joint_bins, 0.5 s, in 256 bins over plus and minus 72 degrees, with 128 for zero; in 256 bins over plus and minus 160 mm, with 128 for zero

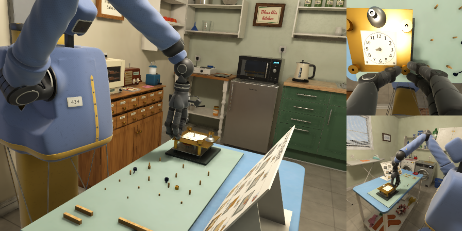R joints 138 4 -119 116 -47 34 -73, 567 132 104, -1 -1 -100, 9 -100 1, 12, tips 0 -18 177, 15 16 178, -15 17 177. Torso joints 455. Base. Camera 1141 -782 472, -53 81 -26, 82 57 8

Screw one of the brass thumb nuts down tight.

120 132 137 127 115 125 220 0 128 128 128 128 128 128 128 128 128 128 128 128 128
